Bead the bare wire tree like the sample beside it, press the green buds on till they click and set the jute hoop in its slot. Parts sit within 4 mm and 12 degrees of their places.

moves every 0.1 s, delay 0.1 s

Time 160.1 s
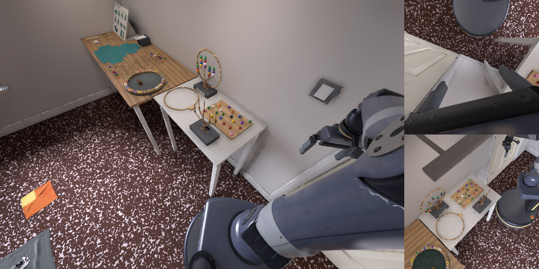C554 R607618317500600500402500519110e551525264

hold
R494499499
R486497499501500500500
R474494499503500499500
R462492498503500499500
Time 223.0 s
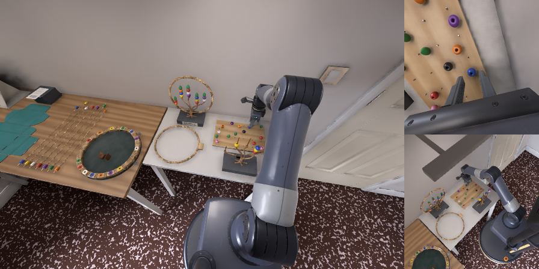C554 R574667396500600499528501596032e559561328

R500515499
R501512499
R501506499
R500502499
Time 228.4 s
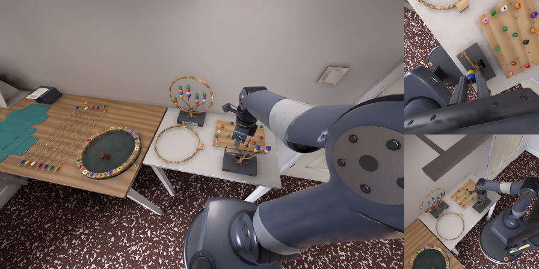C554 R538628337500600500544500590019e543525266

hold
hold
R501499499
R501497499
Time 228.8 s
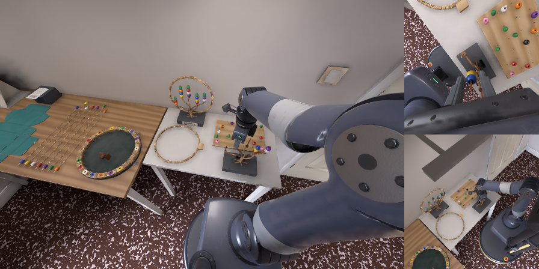C554 R538629337500600500544500590032e543525267

R501490499
R501480501
R502471504
R503468510
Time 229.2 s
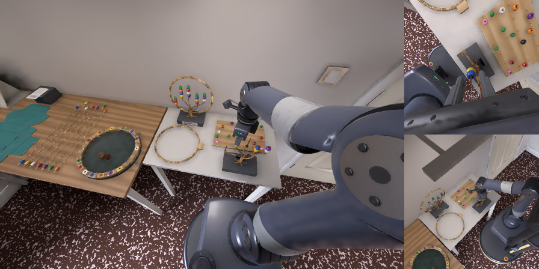C554 R538623337500600500544500590032e544525264

R508479526
R513495542
R516508549
R516514548
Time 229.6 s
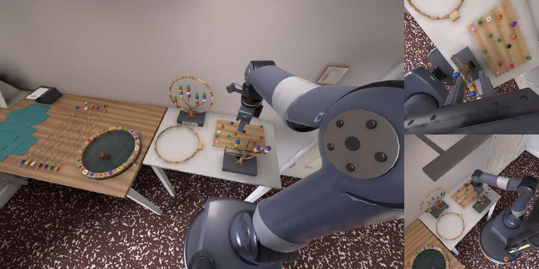C554 R542616350500600500544500590032e544526270

R516520545
R515526542
R514532538
R514537533
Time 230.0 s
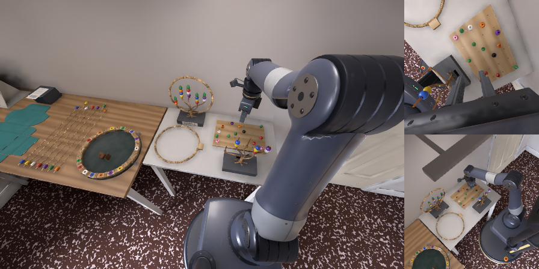C554 R548625370500600499544500590032e545532292

R513540529
R512542528
R511542527
R511542526
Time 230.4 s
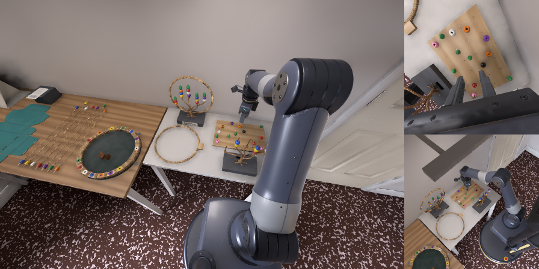C554 R554643383500600499544500590032e548541309

R511541526
R511537524
R508528518
R505519511
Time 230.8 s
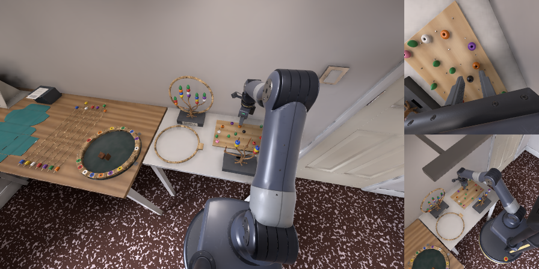C554 R558660394500600499544501590032e550554324

R503509505
hold
hold
hold
hold
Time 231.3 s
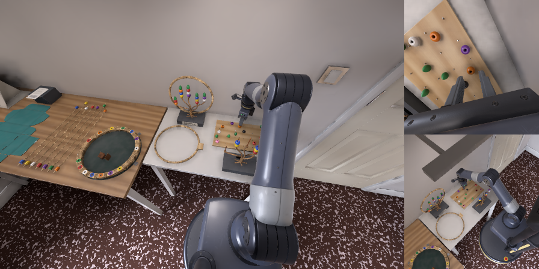C554 R559664397500600500544500590032e551559328

hold
R500498498
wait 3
R500506499
R500513499
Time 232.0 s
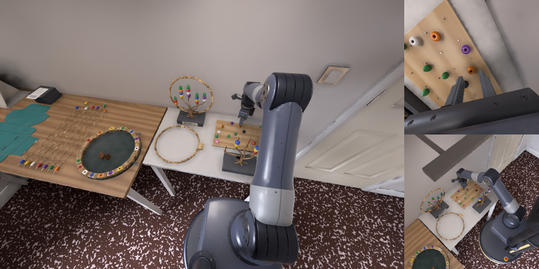C554 R559664397501600500544500590032e551559328

R500517499
R500517499
R500516498
R500513499
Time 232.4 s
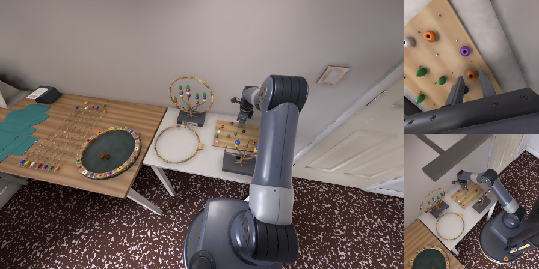C554 R559670397500600500544500590032e552562330

R500507499
hold
hold
R500499499500500501477
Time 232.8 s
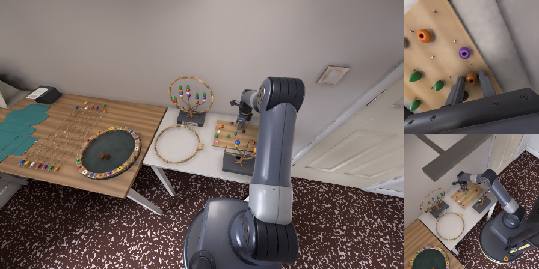C554 R559674397500600500544500590032e552564332

hold
hold
hold
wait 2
R501488499
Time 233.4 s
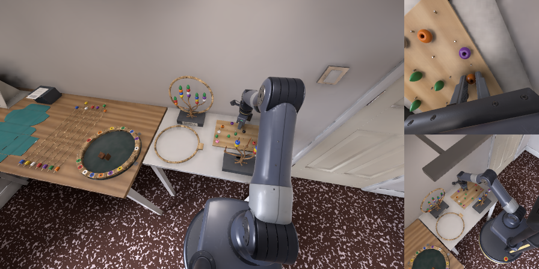C554 R559674397500600500544500590019e552564332

R500477497
R496467488
R492462478
R490459470
